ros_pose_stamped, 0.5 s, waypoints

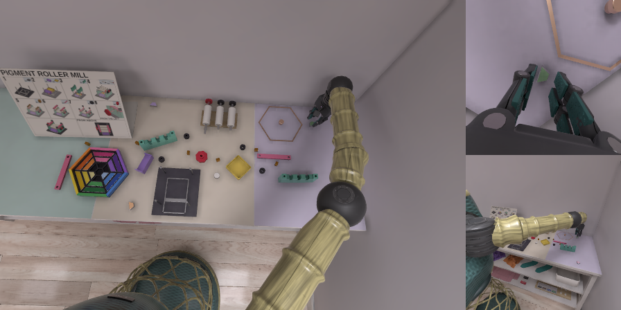R 977 -540 55, 0 1 -100, 80 60 0, 32. Base. Camera 364 -211 1000, 36 2 -93, 18 -98 5
pose: {position: {x: 0.9767, y: -0.5402, z: 0.0546}, orientation: {x: -0.449, y: -0.893, z: -0.002, w: 0.003}}
gripper: {position: 0.0321}
base: {forward: 0.0000, left: 0.0000, turn_left: 0.000}

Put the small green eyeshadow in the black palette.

pose: {position: {x: 0.9771, y: -0.5393, z: 0.0461}, orientation: {x: -0.453, y: -0.891, z: -0.002, w: 0.003}}
